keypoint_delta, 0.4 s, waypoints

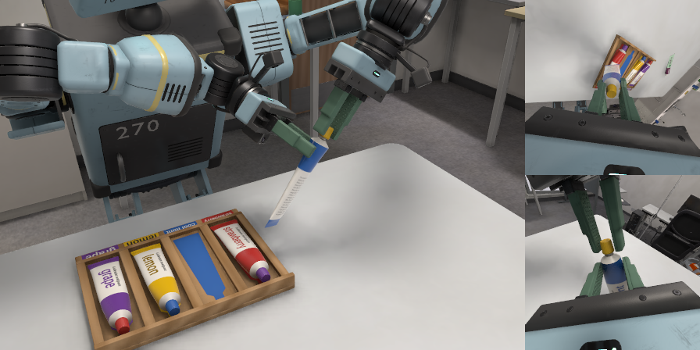R 60 373 696, 72 38 -59, -39 -48 -78, 36. L 87 340 701, -53 82 -24, -61 -56 -56, 25. Base. Camera 553, -2 51 86, 100 5 0

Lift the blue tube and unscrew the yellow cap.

R500498500498499496502505505 L500500500489504538510496464 B500500500
